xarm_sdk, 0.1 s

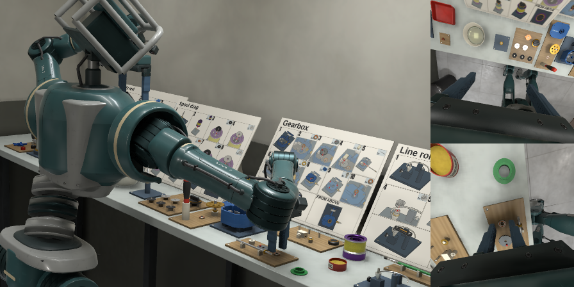R 369 -323 832, 0 0 -100, -100 -2 0, 28. L 330 276 1131, 0 0 -100, 0 -100 0, 110. Base. Camera -811 -1435 1416, 64 74 -20, 76 -64 5
right.set_servo_cartesian([369.1, -322.7, 831.7, -179.9, 0.1, -88.6])
right.set_gripper_position(219)
left.set_servo_cartesian([330.2, 275.7, 1131.3, 180.0, 0.0, 0.0])
left.set_gripper_position(850)
base.move(0.0, 0.0, 0.0)

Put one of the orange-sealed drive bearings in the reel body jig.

right.set_servo_cartesian([369.2, -322.7, 822.1, -179.9, 0.1, -88.6])
left.set_servo_cartesian([330.5, 275.8, 1131.2, 180.0, 0.0, 0.0])
